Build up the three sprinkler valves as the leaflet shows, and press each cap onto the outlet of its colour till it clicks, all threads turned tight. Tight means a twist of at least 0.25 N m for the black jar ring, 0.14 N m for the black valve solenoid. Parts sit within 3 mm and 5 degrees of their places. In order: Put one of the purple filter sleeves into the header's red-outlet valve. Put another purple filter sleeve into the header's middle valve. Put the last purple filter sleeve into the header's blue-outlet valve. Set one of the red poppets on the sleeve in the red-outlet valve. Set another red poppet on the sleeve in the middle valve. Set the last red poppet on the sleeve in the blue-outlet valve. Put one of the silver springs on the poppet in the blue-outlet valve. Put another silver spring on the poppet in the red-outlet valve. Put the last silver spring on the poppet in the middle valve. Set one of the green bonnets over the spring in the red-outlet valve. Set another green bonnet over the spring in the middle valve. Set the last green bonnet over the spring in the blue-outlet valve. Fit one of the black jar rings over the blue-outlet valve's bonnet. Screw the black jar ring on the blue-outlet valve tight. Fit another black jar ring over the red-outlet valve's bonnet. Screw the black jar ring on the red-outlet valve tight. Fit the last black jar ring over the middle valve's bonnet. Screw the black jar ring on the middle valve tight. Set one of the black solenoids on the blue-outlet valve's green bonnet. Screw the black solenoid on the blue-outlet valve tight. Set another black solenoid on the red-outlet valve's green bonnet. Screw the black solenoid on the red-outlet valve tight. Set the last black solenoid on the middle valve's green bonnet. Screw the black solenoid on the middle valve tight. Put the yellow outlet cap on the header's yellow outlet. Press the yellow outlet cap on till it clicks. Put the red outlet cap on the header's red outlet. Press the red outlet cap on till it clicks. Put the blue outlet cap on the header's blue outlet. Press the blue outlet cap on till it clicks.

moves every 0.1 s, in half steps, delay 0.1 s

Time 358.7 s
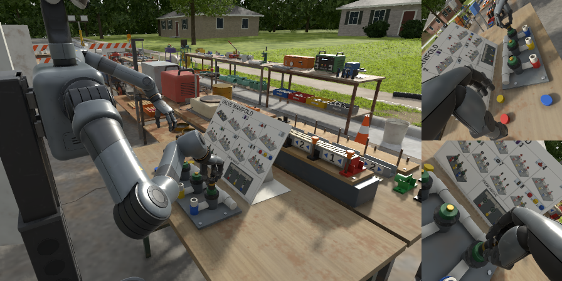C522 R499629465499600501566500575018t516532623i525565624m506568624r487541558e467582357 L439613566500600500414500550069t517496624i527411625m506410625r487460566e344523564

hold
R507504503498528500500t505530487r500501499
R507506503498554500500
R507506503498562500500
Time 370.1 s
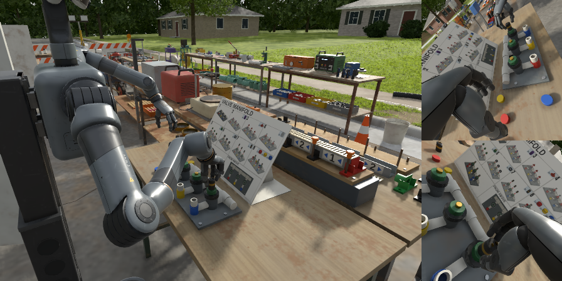C522 R499629465499600500549501587038t517520623i526574624m506574624r487540567e460589359 L440613567500600500414500550069t517496624i527411625m506410625r487460566e344523564

R502502500500498500500t500504500i500496500m500496500
Ri500496500m500496500
R500500500t500504500i500496500m500496500
Rt500503500i500496500m500496500
R498498500500502500500t500503500i500496500m500496500
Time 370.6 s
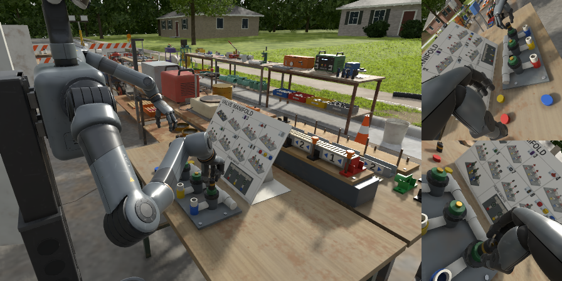C522 R499630465499600500548501588029t517524623i526569624m506569624r487540567e460589359 L440613567500600500414500550069t517496624i527411625m506410625r487460566e344523564

Rt500503500i500496500m500496500
Rt500503500i500495500m500501500
R500502498500502500500t500504500i500501500m500501500
R500502498500504500500i500501500
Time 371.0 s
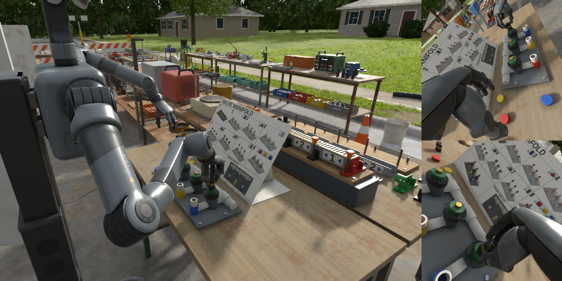C522 R499629466499600500549501587023t517527623i525566625m506568625r487540567e460589359 L440613567500600500414500550069t517496624i527411625m506410625r487460566e344523564

Rt500504499i500496499m500496499
Rt501514496i499488497m500490497r500500497
Rt502520494i499485496m500487496
Rt502521493r500500497
